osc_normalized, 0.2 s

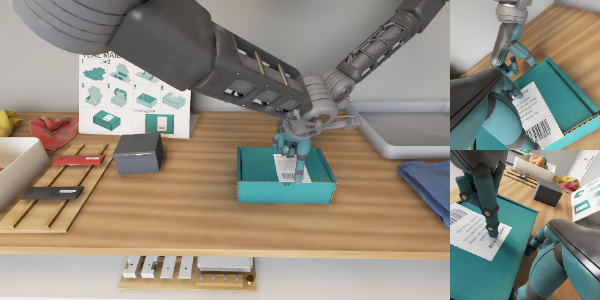R 4 -93 50, -19 16 -97, 46 89 5, 40, tips 15 9 124, 15 84 125, 6 44 74, -10 40 66. L -97 -29 91, -6 3 -100, -89 45 7, 66, tips 15 8 124, 15 -102 125, 6 -44 75, -10 -40 66. Base. Camera -486 324 471, 76 -33 -55, -41 -91 -1

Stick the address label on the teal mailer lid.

[0.000, 0.000, 0.000, 0.000, 0.000, 0.000, 0.18, 0.000, 0.000, 0.000, 0.000, 0.000, 0.000, 0.000, 0.000, 0.000, 0.000, 0.000, 0.000, 0.000, 0.000, -0.016, 0.000, 0.000, 0.000, -0.38, 0.000, 0.000, 0.000, 0.000, 0.000, 0.000, 0.000, 0.000, 0.000, 0.000, 0.000, 0.000, 0.000, 0.000, 0.000]
